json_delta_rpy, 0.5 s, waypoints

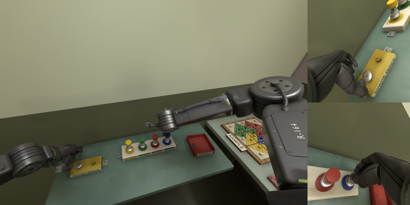R 521 -193 846, 0 1 -100, 86 -51 0, 8, tips 22 34 101, 19 52 105, 5 58 105, -9 35 49, -18 34 44. L 504 218 817, 0 0 -100, -92 40 0, 23, tips 13 -14 90, 14 -64 92, 5 -37 62, -8 -34 55, -18 -33 50. Base. Camera 141 -22 1317, 79 -22 -57, -27 -96 0

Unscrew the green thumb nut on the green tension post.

{"right": {"position": {"x": -2.4, "y": -2.1, "z": -0.1}, "rotation": {"roll": -0.4, "pitch": 0.3, "yaw": 0.0}, "grip": 0.50, "thumb": {"thumb_x": -10.0, "thumb_y": -21.0, "thumb_z": 3.1}, "index": {"index_x": 0.6, "index_y": 13.5, "index_z": 0.7}, "middle": {"middle_x": 0.0, "middle_y": 7.7, "middle_z": -0.5}, "ring": {"ring_x": 0.0, "ring_y": -0.9, "ring_z": 5.5}, "little": {"little_x": 0.6, "little_y": -1.0, "little_z": 5.9}}, "left": {"position": {"x": -0.3, "y": -0.1, "z": 0.2}, "rotation": {"roll": 0.3, "pitch": 0.0, "yaw": 0.3}, "grip": 0.30, "thumb": {"thumb_x": 0.0, "thumb_y": 0.5, "thumb_z": 0.5}, "index": {"index_x": 0.0, "index_y": -0.1, "index_z": 0.0}, "middle": {"middle_x": 0.0, "middle_y": -0.1, "middle_z": -0.6}, "ring": {"ring_x": 0.0, "ring_y": 0.0, "ring_z": 0.1}, "little": {"little_x": 0.1, "little_y": 0.0, "little_z": 0.1}}, "base": {"forward": 0.2, "left": 0.2, "turn_left": 0.0}}
